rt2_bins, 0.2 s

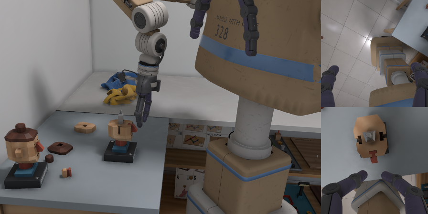R 266 -189 909, 7 -5 -100, -68 -74 -1, 24, tips 0 -21 146, 0 20 147. L 297 179 1218, 0 0 -100, 0 -100 0, 126, tips 0 75 146, 0 -74 147. Base. Camera 623 589 1299, -44 -82 -37, -89 46 4

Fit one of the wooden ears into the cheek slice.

0 142 132 137 128 128 71 197 128 128 128 128 128 128 128 129 128 128 128 128 0 128 128 128 128 128 128 128 128 128
